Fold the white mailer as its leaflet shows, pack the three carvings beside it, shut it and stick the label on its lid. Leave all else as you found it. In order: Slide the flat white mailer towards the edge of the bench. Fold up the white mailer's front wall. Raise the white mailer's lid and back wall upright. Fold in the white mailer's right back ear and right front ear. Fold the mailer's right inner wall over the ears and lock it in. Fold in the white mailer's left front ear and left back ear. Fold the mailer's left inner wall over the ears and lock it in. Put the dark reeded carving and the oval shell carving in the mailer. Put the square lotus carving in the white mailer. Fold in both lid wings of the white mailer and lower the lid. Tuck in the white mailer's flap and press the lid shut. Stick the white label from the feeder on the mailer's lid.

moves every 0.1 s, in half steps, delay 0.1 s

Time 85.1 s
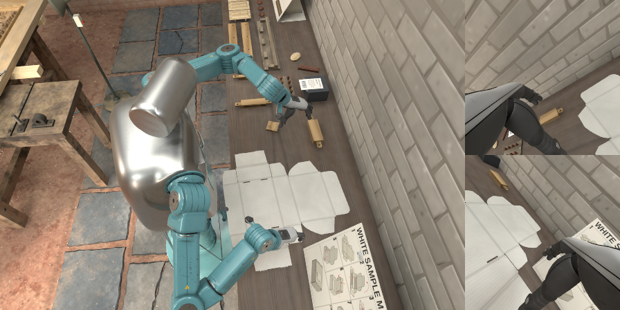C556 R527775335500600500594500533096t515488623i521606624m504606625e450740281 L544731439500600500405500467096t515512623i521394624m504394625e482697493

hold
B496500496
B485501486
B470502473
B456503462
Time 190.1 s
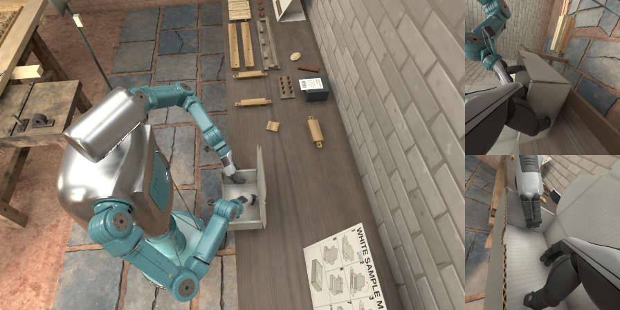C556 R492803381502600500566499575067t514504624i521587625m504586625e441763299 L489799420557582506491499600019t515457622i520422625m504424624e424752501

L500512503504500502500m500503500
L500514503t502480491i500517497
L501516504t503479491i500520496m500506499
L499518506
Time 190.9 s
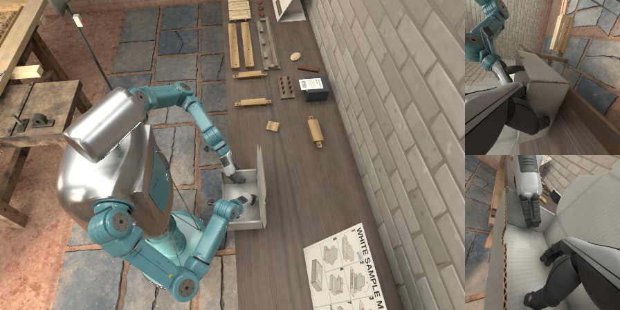C556 R492803381502600500566499575067t514504624i521587625m504586625e441763299 L489799420558581507491498600018t515455622i520422625m503423624e423752501

L501522512t504477488i501519496m501506499
L499522513
L500520514498500504500
L499516513487500502500
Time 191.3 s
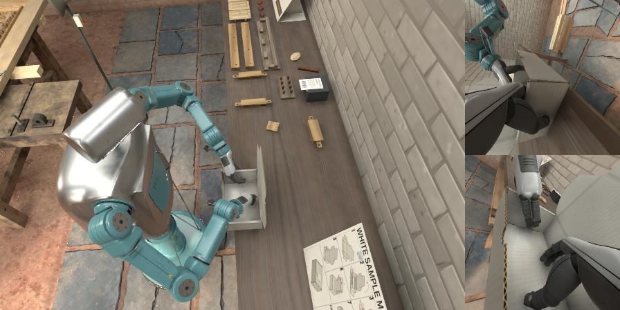C556 R492803381501600500566499575067t514504624i521587625m504586625e441763299 L489799421557582507491498600017t515453621i520421625m503423624e423751502

L499510513480498502500
L499504513480498502500t504482490m501508499
L500500510480498502500t504483491i500519496m500509498
L499494508481500501500t503485492m500509498
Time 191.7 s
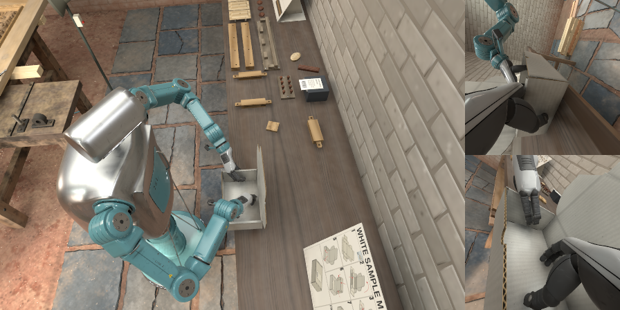C556 R492803381501600500566499575067t514504624i521587625m504586625e441763299 L489800422557582496491511599009t515448619i521424625m504423624e420749505

L499488506483500500500t503485493m500508498
L502486506486500498500t503484492
L501486504489500498500t503483491
hold
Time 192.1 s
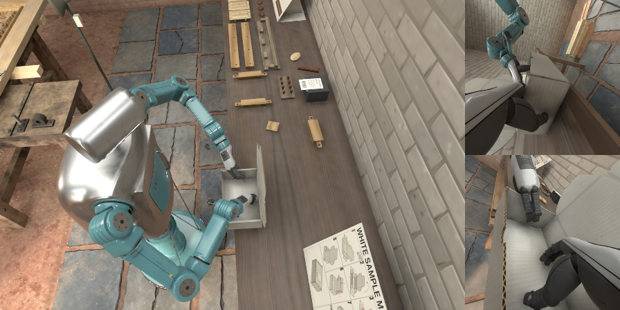C556 R492803381501600501566499575067t515505624i521587625m505587625e441763299 L489799423557581489490521597005t515448620i521430624m504427624e418748507

hold
hold
L498496497503504500500
L499500496510504500500
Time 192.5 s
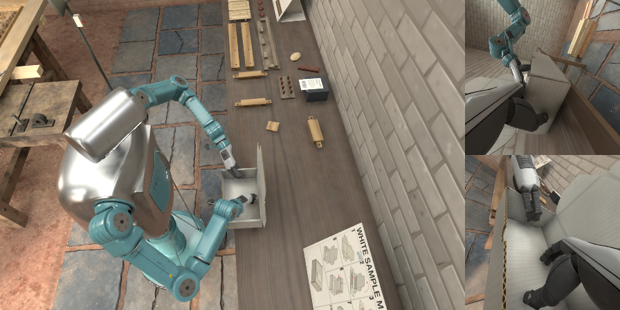C556 R492803381501600501566498575067t516506624i521587625m505587625e441763299 L489799424557581489489521597005t515448620i521430624m504426624e417748508

L498504494514502500500t503481490i499513497m500509498
L501508494517500500500
L501512494521500502500
L501518494522500504500
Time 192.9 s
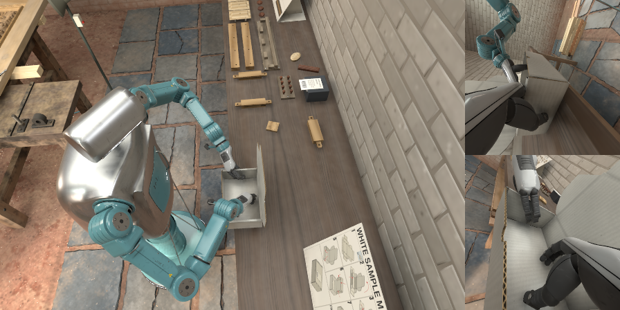C556 R491803381501600500566499575066t516506624i521587625m504588625e441763299 L489800423558582498490509599004t515448620i520430624m504428624e419749506

L501524494522500504500t505480489i500514497
L501530494523500506500t504479488i500515496m500506498
L501536494523500506500
L501538494522500507500
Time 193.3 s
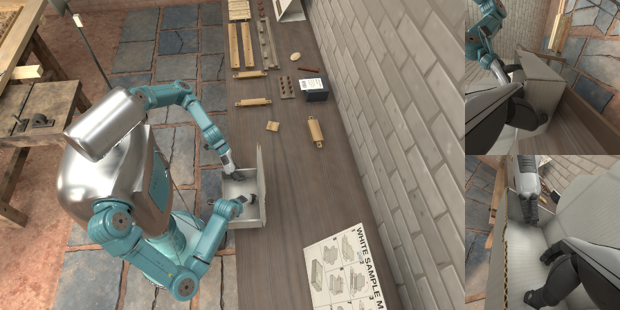C556 R491803381502600500566499575066t515506624i521587625m504588625e441763299 L488800423558581510491494599004t513449621i520430624m504429623e422751503

L500532497515498504500
hold
hold
hold
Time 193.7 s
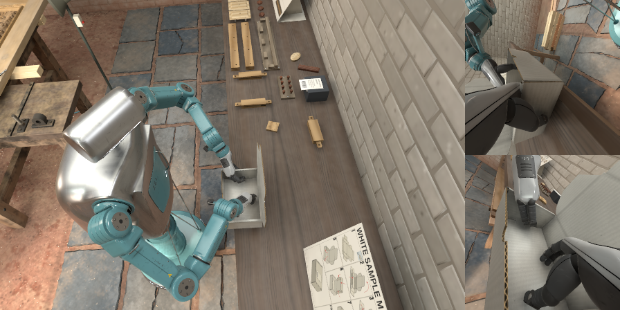C556 R491803381501600500566499575066t515507624i521587625m504588625e441763299 L488801423558580515491488599004t512450621i520431623m504431623e425752500

R501512494 L500524500
R500504493 L500522500503500505500
R505496489 L497518500502500503500
R508488484500502500500 L497514500
R516484477500504500500t500499500 L497512500501500502500
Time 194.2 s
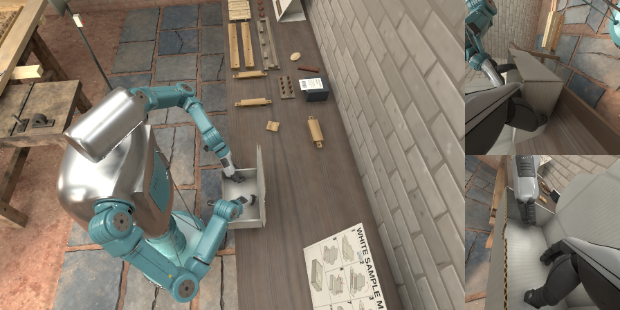C556 R492802380501600500566499575065t515507624i521587625m504588626e441763299 L488801423558580515491488599004t512450621i520431624m504430623e424752500

R518486473 L499510498
R531492485501502502500 L514510502
R544496501 L535510507
R555498513500500500500 L551510513
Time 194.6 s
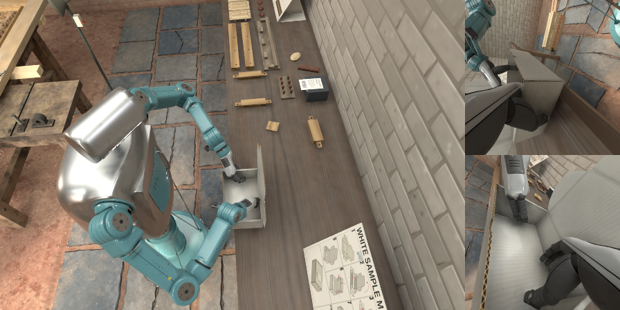C556 R496800376500600500568499574065t515507624i521587625m504587626e442760296 L490801423558580514491489599004t513449621i520430624m504430623e425752500

R559498515 L556510517
R556500514500498500500 L554512518
R550500512 L548512515501498502500
R532500507m500501499 L530512511
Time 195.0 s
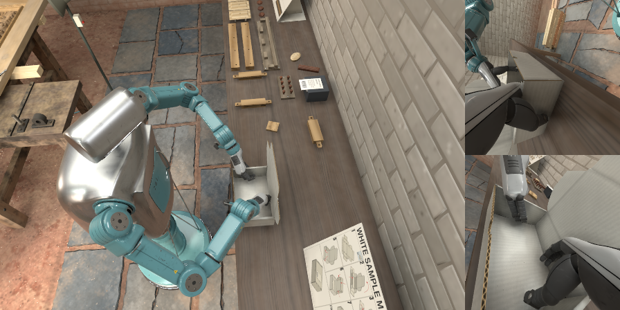C556 R508799379500600500567500574065t515507624i521587625m504587626e448758303 L501801425558580514491489599004t513449621i520430624m504430623e430750499

hold
hold
hold
hold
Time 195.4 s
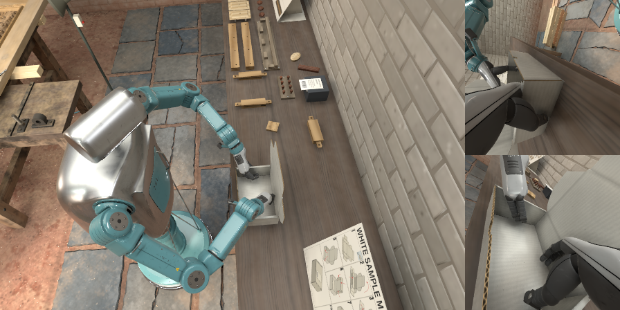C556 R511799379501600500567499574065t515507624i521587625m504588625e450757305 L504801426558580514491489599004t513449621i520430624m504430623e431749498

hold
R498502501 Lt505478488
Rm499500500
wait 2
L500500500500500500500
hold
Lt504478488i500516496m501506499
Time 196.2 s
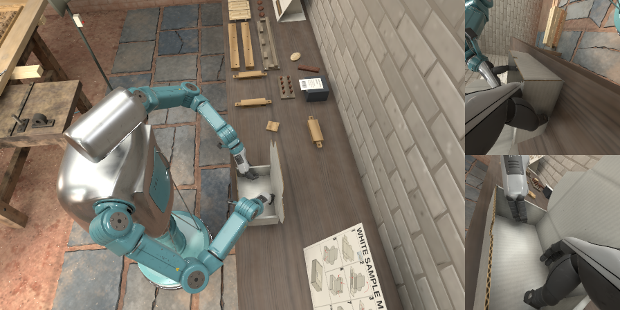C556 R510799379501600500567499574066t515507624i521587625m503588625e450757305 L504801426558580514491489599004t513449621i520430624m504430623e431749498

Rm501500500 L500502500
hold
R497496500t500505500i500496500m501497500 L500504500t503484493i500512498m500504499
R486478498t500506500i500495500m500495500 L500508503501500502500t501495498i500503499m500501499
R475456493501502502500t500506500i500495500 L498512504504500502500t500501500i500499500m500499500
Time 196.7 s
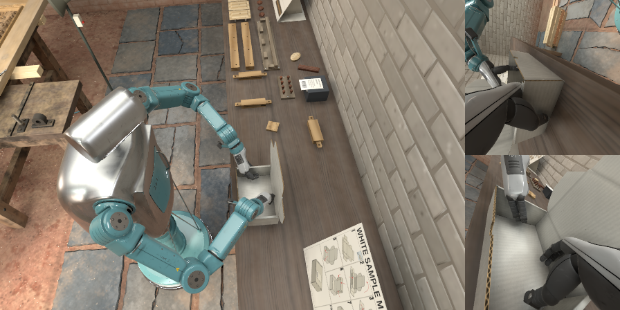C556 R510799379501600500567499574064t515507624i521586625m504587625e450757305 L504801426558580514491489599005t513449622i520430624m505430624e431749498

R469436483502508503500t500505500i500495500m500495500 Li500498500m500498500
R465426471505512507500m500496500 Lt501502500i500498500m500498500
R466424465506514508500t500504500i500497500m500499500 Lt501502500i500498500m500497500
R471434469506512508500t501514499i500491499m500496500 L500506503t501511501i500493501m500494501
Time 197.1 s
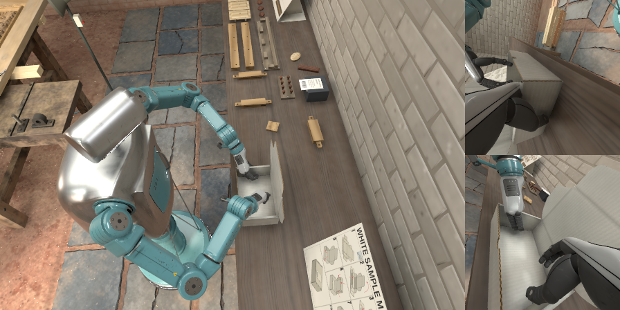C556 R504787376499600502571499571051t515514624i521580625m504581625e449755299 L504801426557581515491488599009t513451622i520428624m505428624e432749498

R483462483t500502500i500498500m500499500 Lt501524502i501484501m500488501
R494488495500502503500t500497500i500502500 L500502503t501527502i501481501m499490501
Rt499493501 L500494503i502481500m499495500
L501484502500498500500t501511500i502484499m500501500
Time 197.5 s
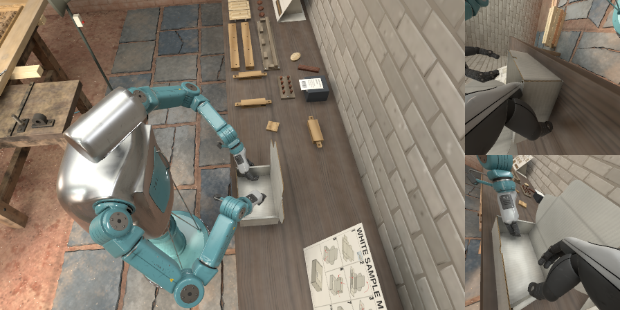C556 R499778372496600505574500567043t516519624i521576625m504579625e448753294 L504801426557581515490488599038t514471624i520419625m505417625e432749498

L502470499498496504500i502491499m500503500
L505458497496492508500i500504500m500504500
L507458493490486514500i500510501m500504501
L508462490486480522500t500501501i499512501m500504501
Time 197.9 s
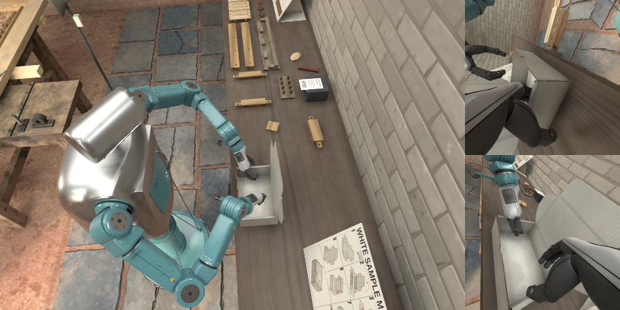C556 R500778372495600505575501567049t515515625i521579625m504579625e448753295 L504795426554583516488489599055t515481624i522405625m504419625e433747498

L509462491484478526500i500509500m500504500
L509462491484476526500i500506500
L509464491484476523500i500505500
L507466495484476523500i500504500
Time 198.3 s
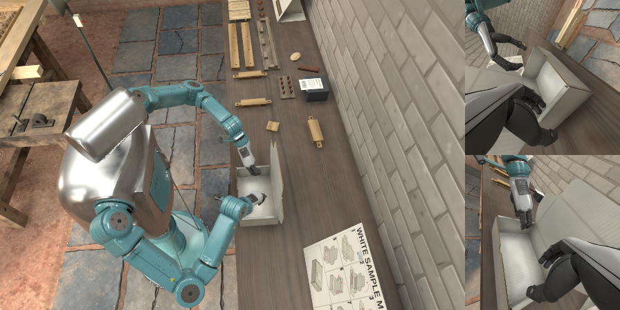C556 R500778372495600505574501567049t515515625i521579625m504579625e448753295 L505788424537592514474496596047t515483625i521418625m504423625e437745496

L497474510483474521500i500504500
L486482525483472517500i500503500
R500500500 L478488535483472517500
L476490539482472515500
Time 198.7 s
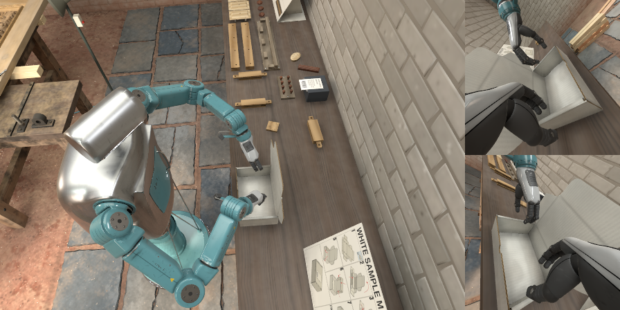C556 R500778372495600505574500567049t515515625i521579625m504579625e448753295 L504782426520598508456502590044t515483625i521423625m504424625e437744497

L476490539483472514500
L475492537483472514500
L475490537482472515500
L476490539482470515500
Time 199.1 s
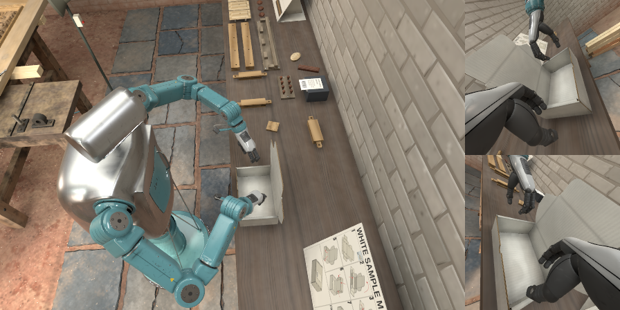C556 R500778372495600505574500567049t515515625i521579625m504579625e448753295 L498780433509600498438507578044t515483625i521424625m504424625e430742504

L474490540483470517500
L474492540483472517500
L474492540482472515500
L474490540482472515500
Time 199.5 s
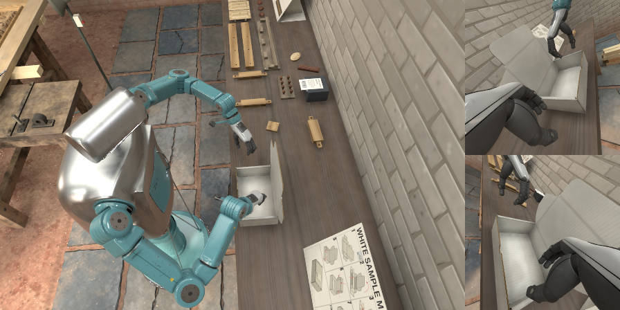C556 R500778372495600505574500567049t515515625i521579625m504579625e448753295 L492778441499599485422508562044t515483625i521424625m504424625e421739511

L474490540484472516500
L474492540484472516500
L474492540482470515500
L473492538482470515500
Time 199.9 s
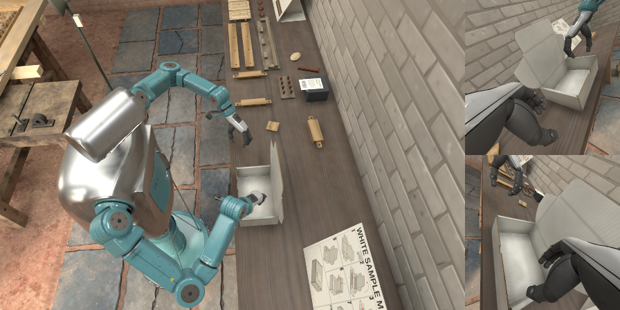C556 R500778372495600505574500567049t515515625i521579625m504579625e448753295 L487776449492596472410505544044t515483625i521424625m504424625e411733517

L474492536483474514500
L480494531486478512500
L488498518493488507500
hold
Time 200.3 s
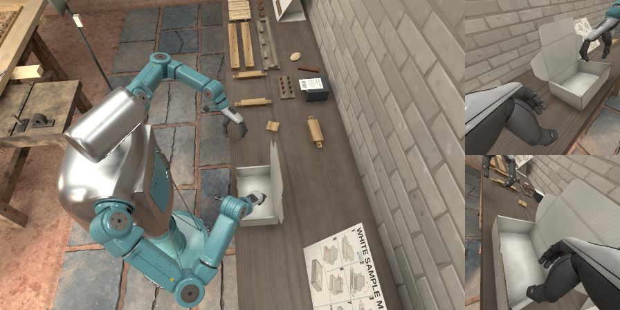C556 R500778372495600505574500567049t515515625i521579625m504579625e448753295 L481774456490591459403500525044t515483625i521424625m504424625e402725522

L500500500500500500500
hold
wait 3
R500498500
L498500501
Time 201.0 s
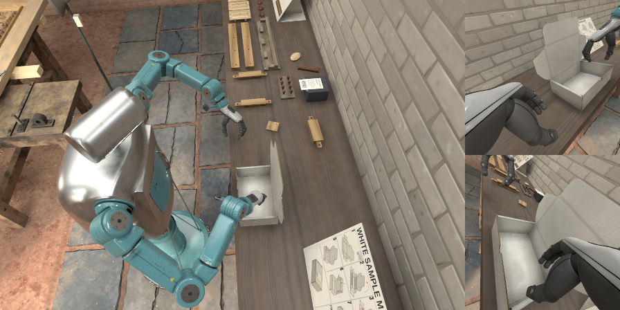C556 R500778372495600505574501567049t515515625i521579625m504579625e448753295 L481774457489590458403499523044t515483625i521424625m504424625e401724522

hold
hold
hold
B500503503
B500511510
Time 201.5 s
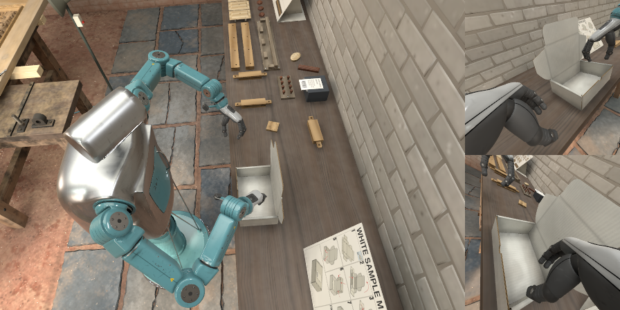C556 R500777372495600505574500567049t515515625i521579625m504579625e448753295 L481774457489590458403499523044t515483625i521424625m504424625e401723522

B500522520
B499534530
B498544539
B498551546
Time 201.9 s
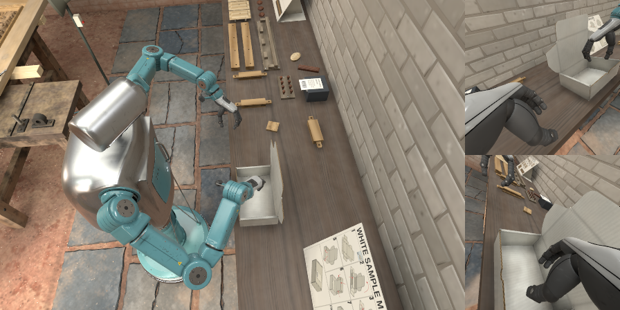C556 R500777391495600505570500572049t515515625i521579625m504579625e453753307 L475774475492590457401499516044t515483625i521424625m504424625e393723532

B498557552
B497562556
B497565559
B497566560
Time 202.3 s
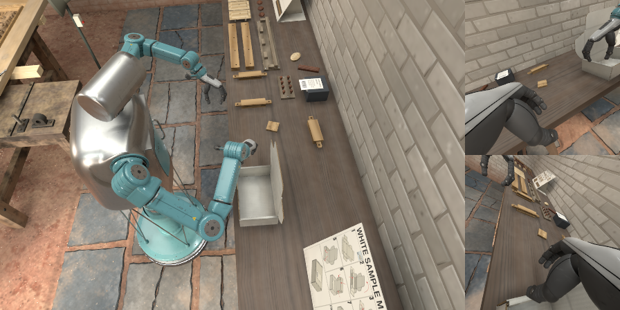C556 R494778436494600503557501582049t515515625i521579625m504579625e461753344 L456774515499590456400499500044t515483625i521424625m504424625e368723556

B496564558
B496560555
B497555551
B498549545
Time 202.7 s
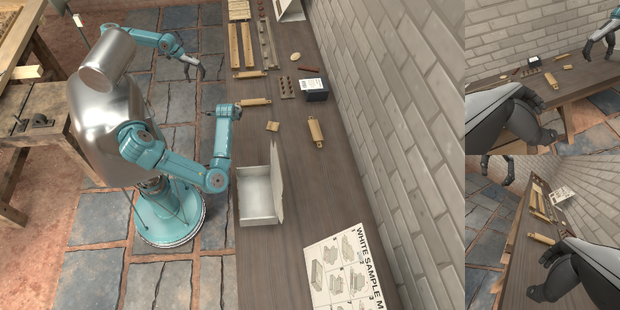C556 R480777483494600502542501591049t515515625i521579625m504579625e464752387 L429774554507590457402499483044t515483625i521424625m504424625e334723579

B499540537
B500530528
B500520518
B500509508
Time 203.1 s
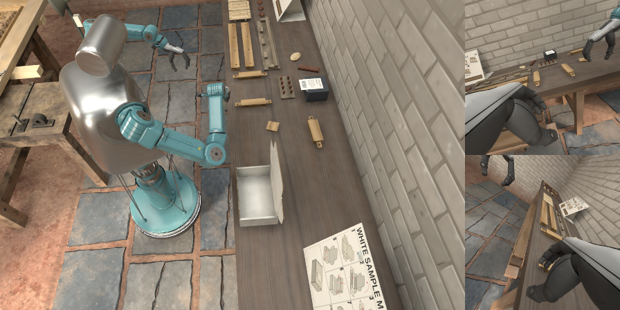C556 R468777509494600501532501595049t515515625i521579625m504579625e462752415 L409774574512590458404499472044t515483625i521424625m504424625e310723591

B504502504
B512502509
B522504517
B532507525
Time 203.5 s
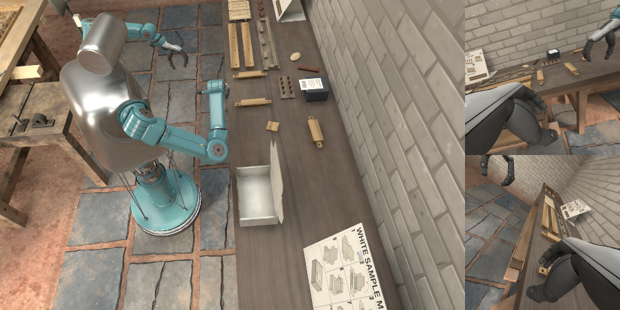C556 R469777515494600502530500595049t515515625i521579625m504579625e463752421 L408773578513590459405499470044t515483625i521424625m504424625e307723593

B541510532
B548512539
B554514544
B559515547
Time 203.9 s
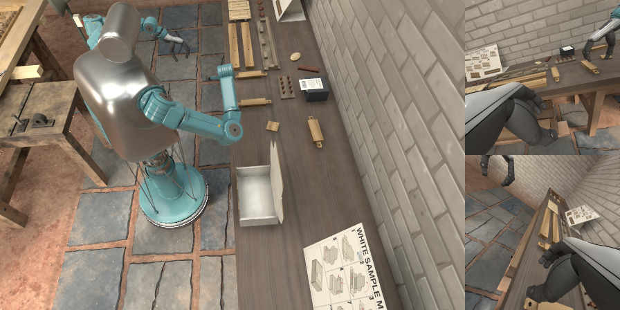C556 R476777541493600501520500598049t515515625i521579625m504579625e479753444 L410774597517590460408499460044t515483625i521424625m504424625e307723601

B562516550
B564516552
B565516553
B564516552
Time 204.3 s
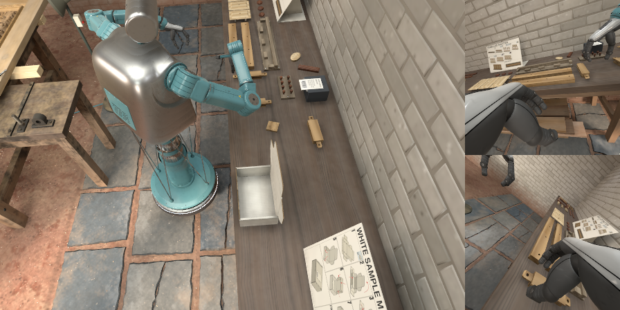C556 R482777580493600500504501600049t515515625i521579625m504579625e499753484 L407774626523590463416499446044t515483625i521424625m504424625e306723613

B562516550
B558514546
B552513542
B545511536
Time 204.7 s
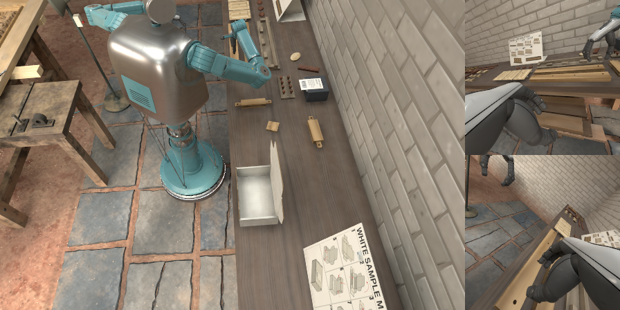C556 R482778618493600498489501599049t515515625i521579625m504579625e513752527 L401774653528590467424499434044t515483625i521424625m504424625e302723624

B537509530
B529506524
B520504516
B510502508
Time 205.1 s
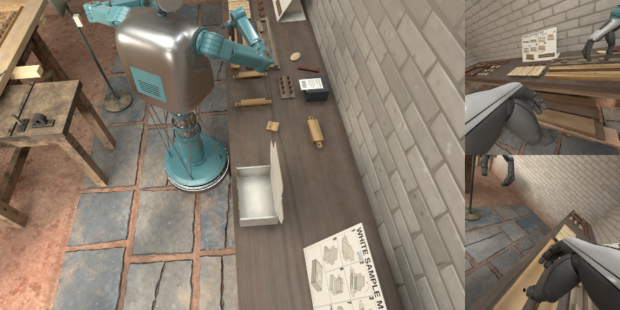C556 R479778640494600498481501598049t515515625i521579625m504579625e518752554 L396774667531590469430499428044t515483625i521424625m504424625e299723631

hold
hold
hold
hold
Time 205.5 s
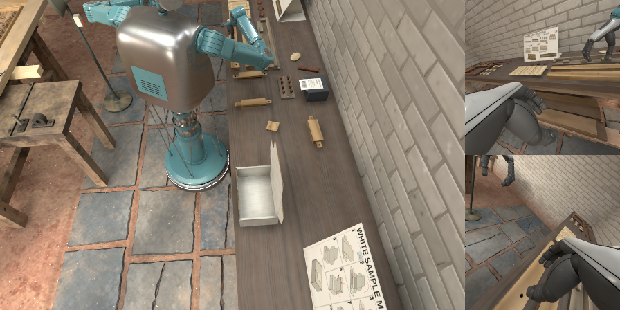C556 R478777641494600498480500598049t515515625i521579625m504579625e519752558 L395774668531590469431499428044t515483625i521424625m504424625e299723632

hold
hold
R505500497
R532500487500504500500
